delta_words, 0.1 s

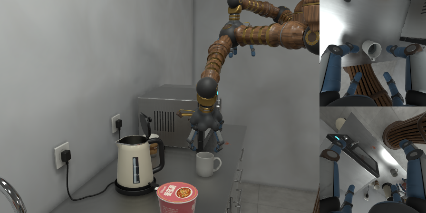R 412 116 1751, 0 100 0, -33 0 -94, 195, tips 0 -110 179, 109 0 179, 0 109 179, -109 0 179. L 191 453 1261, 6 89 45, -59 -33 74, 113, tips 0 66 179, 66 0 179, 0 -66 179, -66 0 179. Camera 644, 0 23 97, 100 2 0

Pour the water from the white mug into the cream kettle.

R right 0 tipaway 0 L right 7 down 25 away 30 tipaway 2 ccw 4 tipright 1 open 1t500500500i500500500m500500500r500500500
